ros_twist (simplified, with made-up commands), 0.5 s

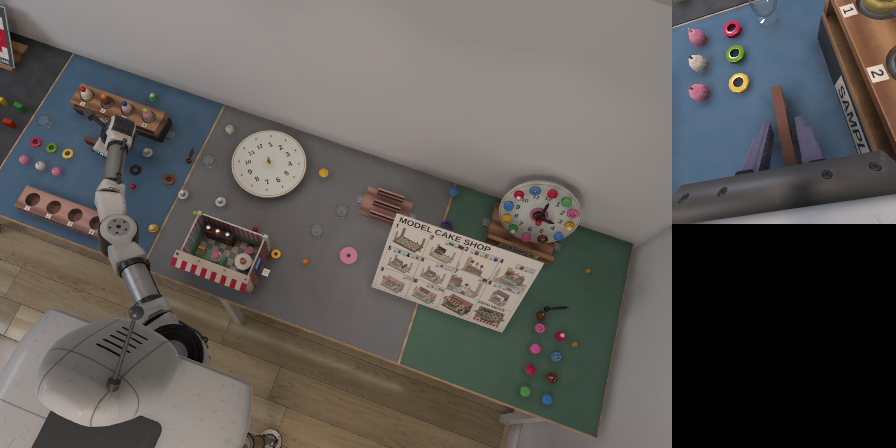R 769 593 28, 1 59 -81, 100 -2 0, 30. Base. Camera 187 -334 1643, 34 9 -94, 34 -94 3

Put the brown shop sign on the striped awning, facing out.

twist: {linear: {x: 0.000, y: -0.002, z: 0.000}, angular: {x: 0.00, y: 0.00, z: 0.00}}
gripper: {position: 0.020}
cmd_vel: {linear: {x: 0.000, y: 0.000}, angular: {z: 0.000}}
